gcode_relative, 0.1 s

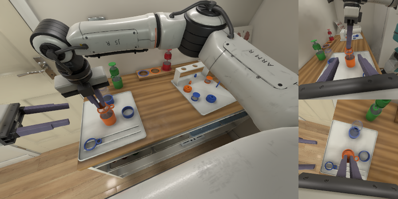R 463 77 1015, 20 2 -98, 10 -100 0, 10. L 451 203 1021, 14 -94 -32, -99 -15 0, 72. Base. Head -20 49. Camera 143 -27 1342, 62 -23 -75, -34 -94 0

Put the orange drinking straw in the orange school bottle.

T1 G91 G1 X0.0 Y0.0 Z0.0 A0.0 B0.0 C0.0 S19.5
